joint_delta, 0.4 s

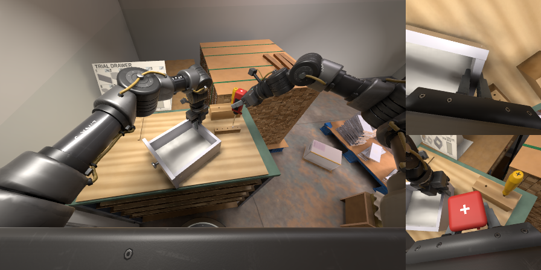R joints 86 41 -83 95 -54 -2 89, 648 -163 1094, 39 53 -75, 80 -60 -1, 42. L joints 90 -9 -113 43 -73 16 7, 624 26 957, 0 -1 -100, 67 -74 0, 15. Torso joints 825. Base. Head 0 52. Camera 126 0 1513, 61 0 -79, 0 -100 0

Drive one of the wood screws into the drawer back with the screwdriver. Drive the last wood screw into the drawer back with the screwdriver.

R501501501502499500502490 L507563506553502482682485 B500500500
